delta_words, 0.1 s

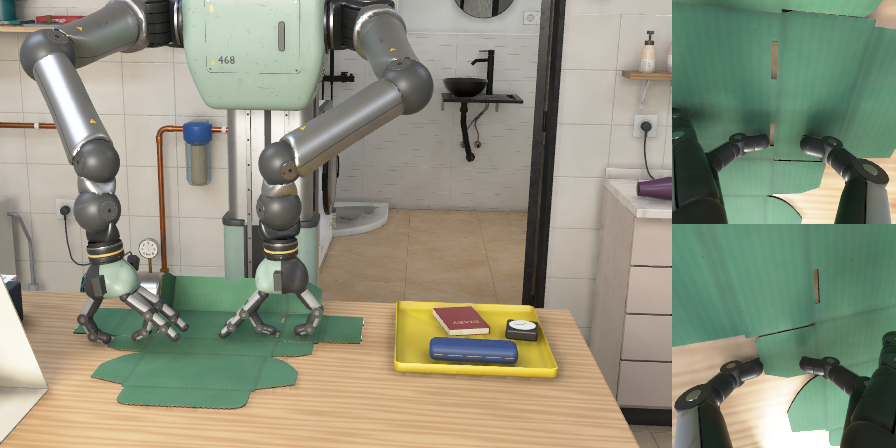R -359 589 1451, 15 99 -3, 98 -15 -16, 37, tips 0 -31 130, 23 103 129, 0 24 131, -23 103 129. L -84 593 1497, 4 100 0, 100 -4 -8, 31, tips 0 26 129, 23 -104 128, 0 -23 129, -23 -105 127. Base. Camera 595, 0 25 97, 100 -1 0

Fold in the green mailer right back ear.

R right 8 up 9 near 1 tipright 1 close 13t500507500i500500500m500500500r500500500 L down 14 away 2 tipright 3 open 3t500500500i500505503m500497504r500501500 B500500500
